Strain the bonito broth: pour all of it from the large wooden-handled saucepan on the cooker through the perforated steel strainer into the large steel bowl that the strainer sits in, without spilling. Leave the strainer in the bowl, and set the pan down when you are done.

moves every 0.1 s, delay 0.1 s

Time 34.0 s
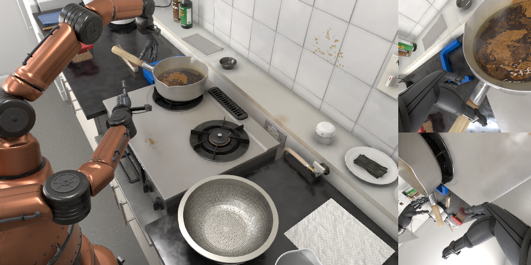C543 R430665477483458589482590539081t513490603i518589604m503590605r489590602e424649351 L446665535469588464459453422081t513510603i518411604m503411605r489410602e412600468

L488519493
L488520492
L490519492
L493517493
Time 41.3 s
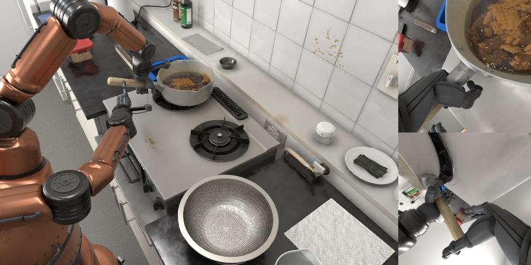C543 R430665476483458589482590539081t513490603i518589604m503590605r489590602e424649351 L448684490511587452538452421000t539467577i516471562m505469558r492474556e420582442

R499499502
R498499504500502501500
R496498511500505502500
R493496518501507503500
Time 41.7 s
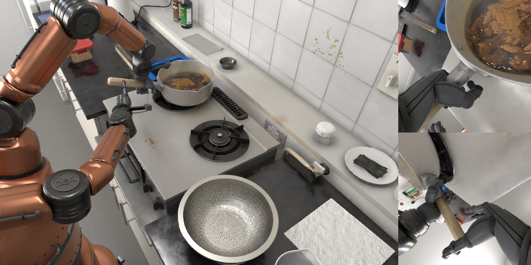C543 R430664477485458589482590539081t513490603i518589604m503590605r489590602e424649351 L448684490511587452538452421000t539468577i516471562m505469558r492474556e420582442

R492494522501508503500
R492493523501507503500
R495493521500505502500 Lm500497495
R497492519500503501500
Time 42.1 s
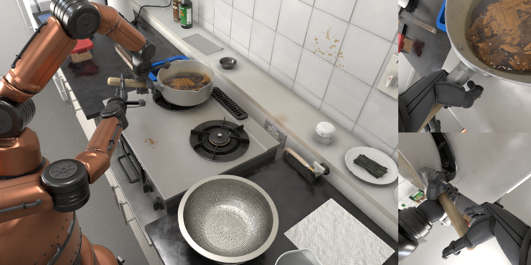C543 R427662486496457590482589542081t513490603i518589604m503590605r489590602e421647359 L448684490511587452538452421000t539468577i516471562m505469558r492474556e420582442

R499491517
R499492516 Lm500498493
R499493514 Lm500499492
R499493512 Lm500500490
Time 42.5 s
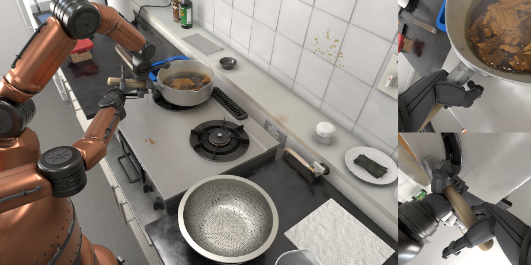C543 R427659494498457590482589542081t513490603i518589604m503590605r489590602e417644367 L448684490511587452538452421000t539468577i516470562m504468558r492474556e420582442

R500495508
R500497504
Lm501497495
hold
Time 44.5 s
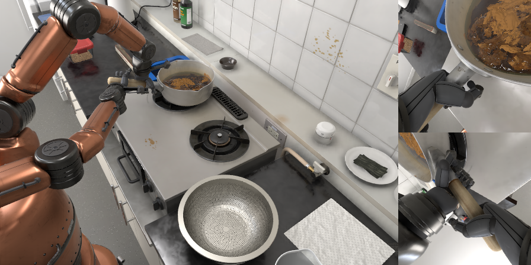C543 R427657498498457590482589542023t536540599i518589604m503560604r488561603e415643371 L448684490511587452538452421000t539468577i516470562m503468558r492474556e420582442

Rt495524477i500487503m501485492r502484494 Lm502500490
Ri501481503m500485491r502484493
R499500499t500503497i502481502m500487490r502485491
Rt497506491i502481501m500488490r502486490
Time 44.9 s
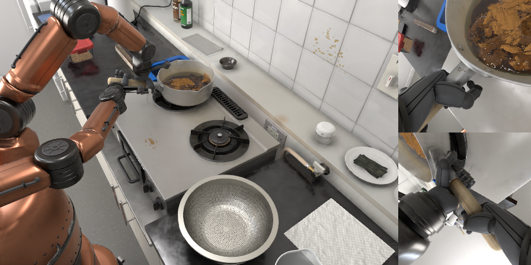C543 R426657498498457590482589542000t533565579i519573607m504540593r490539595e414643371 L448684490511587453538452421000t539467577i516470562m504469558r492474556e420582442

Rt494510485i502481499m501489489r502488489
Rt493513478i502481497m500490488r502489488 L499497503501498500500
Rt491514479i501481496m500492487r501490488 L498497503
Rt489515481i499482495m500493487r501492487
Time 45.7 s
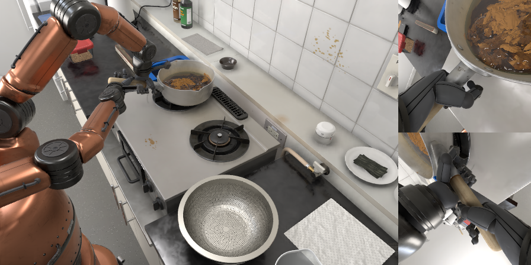C543 R426657498496456590485589543000t539566576i519545601m504524567r493520570e414644371 L448684490510588453539453421000t539468577i516470562m504469558r492474556e420582441

R501500499499501503500i498485491m500502495r500501494
R500499499t498514477 Lm501497495
Ri499486491m500503495r500501495 Lm501498493
Ri499489494m500503496r500502495 Lm501499492
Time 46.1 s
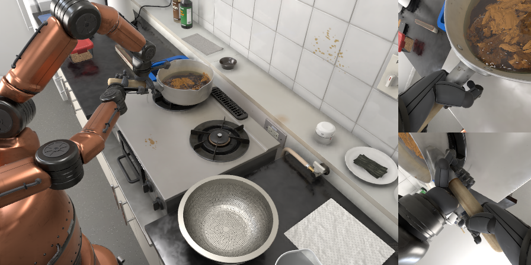C543 R427657498499456590480588543000t528567576i517541597m504527561r493521564e414644371 L448684490511588453539453421000t539468577i516470562m505468559r492474556e420582441

Ri499491495m500503496r500502495 Lm501500490
Ri499492497m501503496r500502495
hold
Rr500503496 Lm500497495
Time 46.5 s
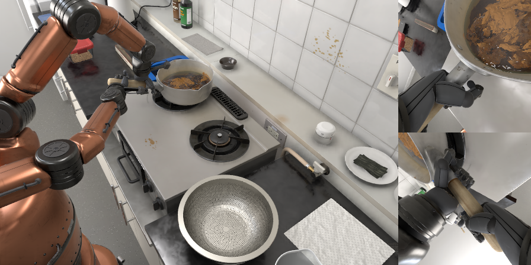C543 R427657498499456590479588543000t530567576i519541598m505528560r493523559e414644371 L448684490511588453539453421000t540467577i516470562m505469558r492474556e420582441

Lm499498494
hold
Lm499499492
Ri497490495 Lm500499491
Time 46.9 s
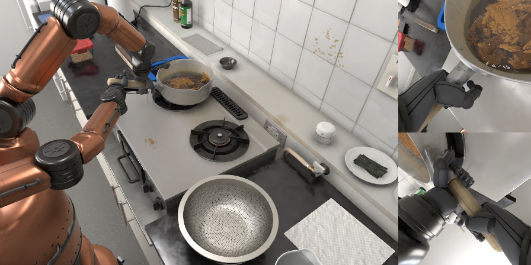C543 R426657498499456590478588543000t530567576i519541598m505528560r493524558e414644371 L448684490512588453539453421000t539467577i516470562m504468558r492474556e420582441

Lm501500490
R500498498 L500496502
R500498498500502495500 L500495502
R500497498 L501493503501499499500
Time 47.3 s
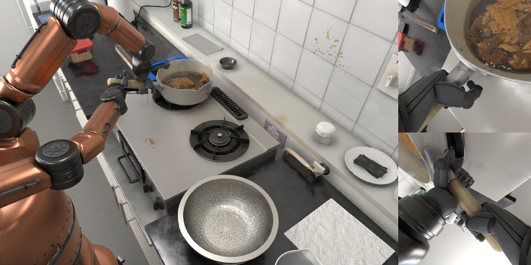C543 R426657498498456590479588543000t530567576i519541598m505528560r493524558e414644371 L448684490512588453539453421000t539467577i516470562m504469558r492474556e420582441

R500496499500502494500 L501492503502499498500
R499495499501502493500 L501490503502499497500
R499495498501502492500 L501489503502499497500
R499494498501502492500 L502488503502499497500m501497495
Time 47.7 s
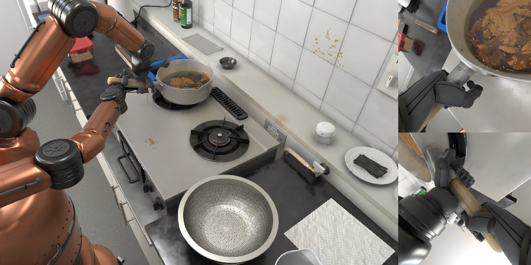C543 R427656498498456590480588543000t530567576i519541598m505528561r493524559e414644371 L448683490514588454538452421000t539467577i516470563m504469558r492474556e419581441

R499494498502502491500 L502486503503499497500
R498493497 L502484503503499496500
R498491496502503491500 L502483502503499496500m502499492
R499489496503503491500 L502481501503499497500m502500490
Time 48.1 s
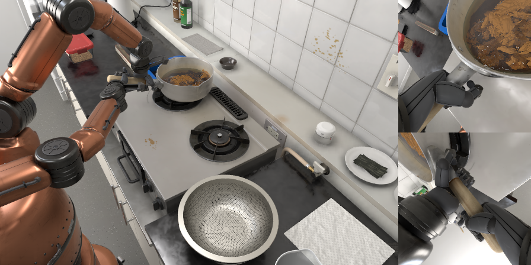C543 R426653498496455589482588543000t530567576i519542598m505528561r493524559e415641370 L449680490518587455536452420000t539467577i516470563m504468559r492474556e415578441

R499488495503502491500 L502480500
R499487494 L502479500503499498500
R499488495502503492500 L502480500
R499491496 L502483501502499498500
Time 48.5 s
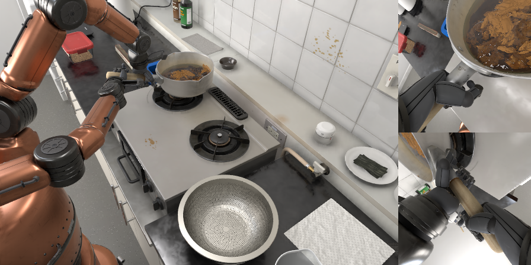C543 R426648496495454589485588544000t530567576i519542598m505528561r493524559e416638368 L449674489519588456534452419000t539467577i516470563m505468559r492474556e412574439

R499494497 L501487501
R499496497 L501489502
hold
hold
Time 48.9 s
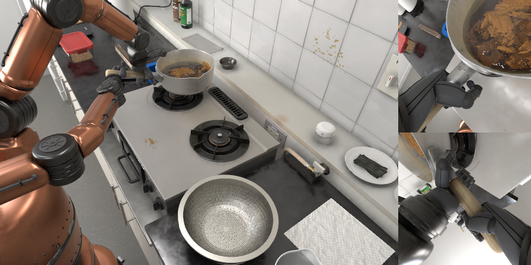C543 R426647496494454589485588544000t530567576i519542598m505528561r493524559e417636368 L450673489520587455534451420000t539467577i516470563m505469559r492474556e411573439

hold
hold
R499499497 L501493502
R499499495 L501492500
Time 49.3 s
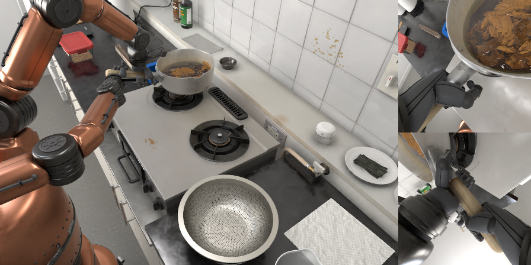C543 R426647496494454589485588544000t530567576i519542598m505528561r493524559e417636368 L450673489520587456534451420000t539467577i516470563m505469559r492474556e411573439

R500498493 L501491498
R501497489 L502490493
R502495484502504494500 L503489488502500500500
R503493476 L505487480
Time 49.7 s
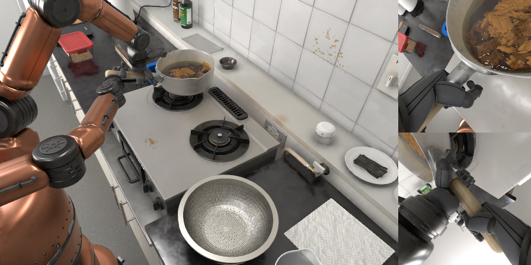C543 R427646493495455589485588544000t530567576i519542598m505528561r493524559e418636366 L450672486520587455534451420000t539467577i516470563m505469559r492474556e410572438

R504491470502504494500 L506485473503501500500
R506489463502505495500 L507483466
R506489459503505495500 L508483462502501501500e484487486
R507489455503505495500 L508478459502501501500
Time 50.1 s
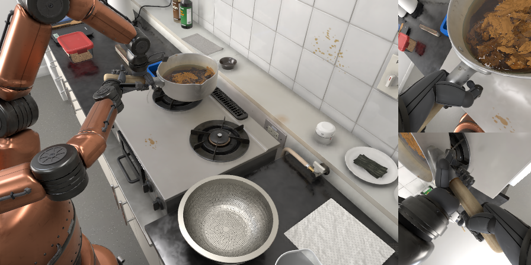C543 R430641478498454589485588545000t530567576i519542598m505528561r493524559e425630349 L452668470517588456532452418000t539467577i516470563m505469559r492474556e405567431

R507490453502505494500 L509479458502501500500
R507493451501505494500 L509482455502501500500
R507496451502505495500 L509486454502502500500
R508498450502505495500 L510488454502502500500
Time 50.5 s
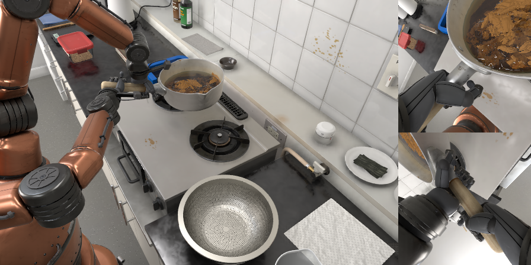C543 R434637459502454589487588546000t530567576i519542598m505528561r493524559e428625330 L455664451515588456530453417000t539467577i516470563m505469559r492474556e399563426

R507499450502505495500 L510489454502502500500
R507500451502505495500 L509490454
R507501450501505495500 L509491454501502500500
R507502450501505495500 L509491453501502500500
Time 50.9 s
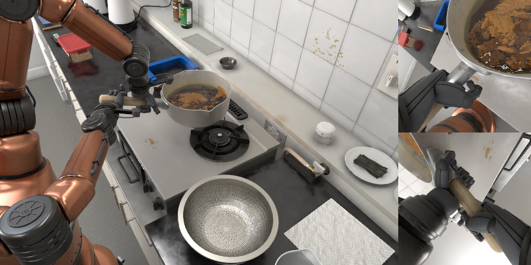C543 R437636442504453588488588547000t530567576i519542598m505528561r493524559e427625316 L458663433514589456527454416000t539467577i516470563m505469559r492474556e399562421

R507502450501505495500 L510492453501502500500
R506502451501505494500 L510492454501502500500
R506502451502505494500 L510492454
R506502450502505495500 L510491454501502499500
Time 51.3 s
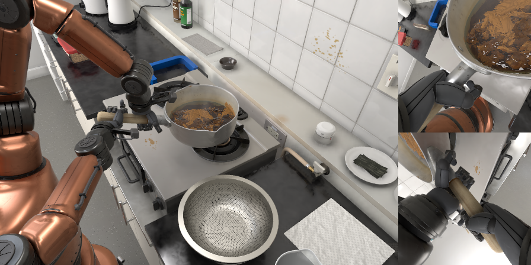C543 R441636422508454588490588547000t530567576i519542598m505528561r493524559e423624297 L461663412511589455524454415000t539467577i516470563m505469559r492474556e401562411

R506502450501505495500 L510491453501502500500
R506502450501505495500e476514458 L509492454501502500500
R506503450501505495500e473515458 L510492454501502500500
R506502451501505495500e471515460 L510492454501502500500
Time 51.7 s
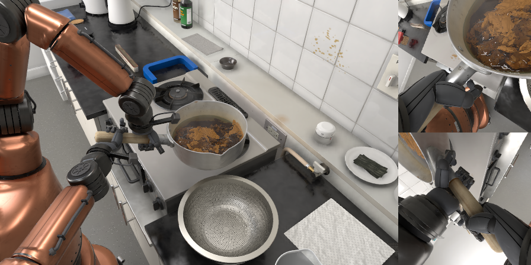C543 R444636402511453588491588548000t530567576i519542598m505528561r493524559e414627280 L465663392510589455521454414000t539467577i516470563m505469559r492474556e403563400

R506502451501505495500 L510491454501502500500
R505502451501506495500 L510491454500502500500
R505502451500506495500 L510492454500502500500
R506502451500505495500 L511492454
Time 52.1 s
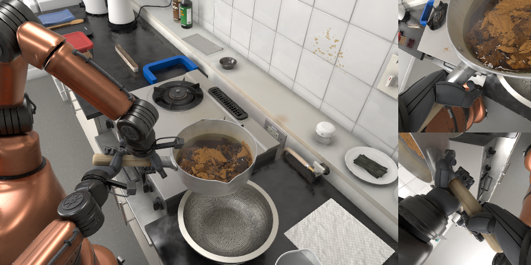C543 R448637383514453587493588548000t530567576i519542598m505528561r493524559e403631266 L468663371508589455518454413000t539467577i516470563m505469559r492474556e406567388

R506502452500505495500 L511491455501502500500
R505502453500506495500e468512478 L511492456500502499500
R504502455499505495500e470511481 L510492457499502499500
R504503458498505494500 L510492460498502500500
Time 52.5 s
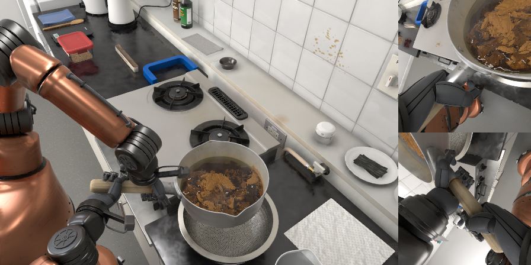C543 R452637363517454587495588547000t530567576i519542598m505528561r493524559e391633257 L471663351507588454514453413000t539467577i516470563m505469559r492474556e408573377

R504504461496506494500 L510492462496502500500
R504505467495506494500 L510493467495502499500
R503505471494505494500 L509493471495502499500
R502505476494505494500 L508493476494501499500
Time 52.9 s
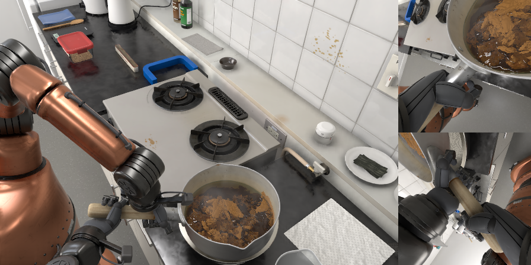C543 R455638349520459589498591542000t530567576i519542598m505528561r493524559e383632252 L474664334505585448510448415000t539467577i516470563m505469559r492474556e411579370

R501505481494505494500 L507493481494501499500
R499505486495504494500 L506492487496501499500
R499504489496504494500 L505492492497500499500
R498503492 L505492496498500499500
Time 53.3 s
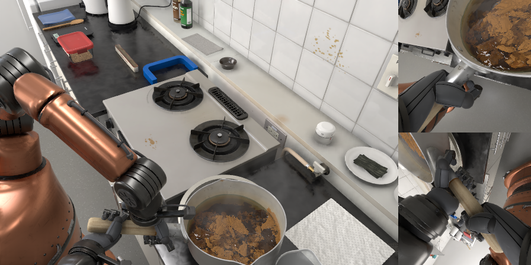C543 R457640342521466592500594535000t530567576i519542598m505528561r493524559e379627251 L475664325505581441508441419000t539467577i516470563m505469559r492474556e413582368

R498502495498503494500 L504492499499500500500
hold
hold
hold
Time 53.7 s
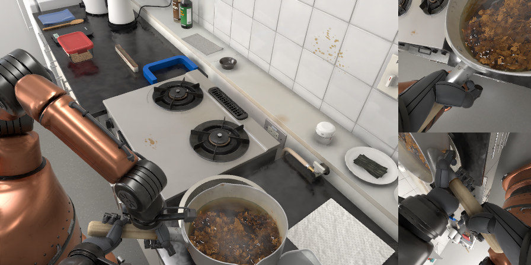C543 R457641341521468593500595532000t530567576i519542598m505528561r493524559e379626251 L476664323505579439507439421000t539467577i516470563m505469559r492474556e413583367

hold
hold
hold
hold
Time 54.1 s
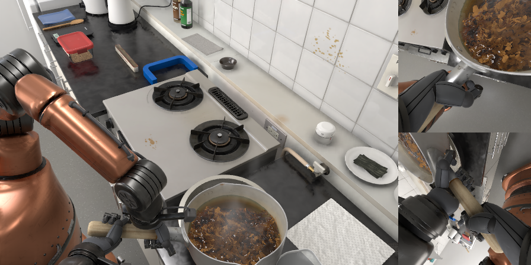C543 R457641341521469593500595532000t530567576i519542598m505528561r493524559e379626251 L476664323506579439507439421000t539467577i516470563m505469559r492474556e413583368

R496502500499503494500 L503492505500500500500
R496504502497503494500e494503497 L502493506498500499500
R496506505495504494500e496497499 L502494507496500499500
R496507507494504493500 L502494508495500499500
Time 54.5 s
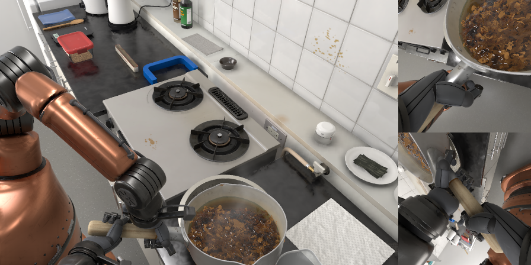C543 R457642342521471593500596529000t530567576i519542598m505528561r493524559e379625251 L476665324506577437507437423000t539467577i516470563m505469559r492474556e413582368

R496507508493503493500 L502494509494500499500
R496507508493503493500 L502493509494500499500
R497506507494504493500 L502493508494500499500
R497506505494503493500 L502493507495501500500
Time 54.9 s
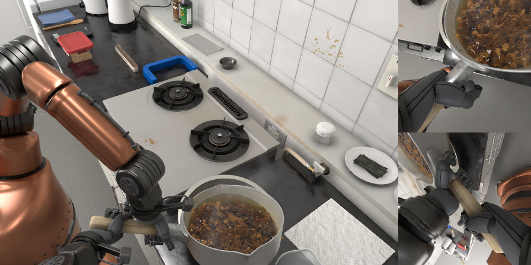C543 R456645346521482596502598518000t530567576i519542598m505528561r493524559e381618254 L476665326507569428505428431000t539467577i516469563m505468559r492474556e414578375

R497506504495503493500 L502493505496501500500
R497505502496503493500 L503493504497500500500
R497504501497503493500 L502493503497501499500
R497504501497503493500 L502493504498501499500
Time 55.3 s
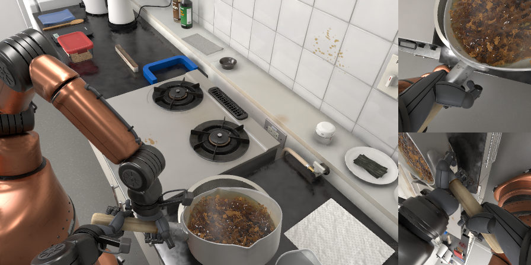C543 R456647348521488597503599511000t530567576i519542598m505528561r493524558e382614256 L476666326507564424505423436000t539467577i516469562m505469559r492474556e415577378

R497504501498503493500 L502493504498501500500
R497503500498503493500 L503492503498500500500
R497502500498503493500 L503491503498501500500
R497502500498503494500 L502491504499501500500
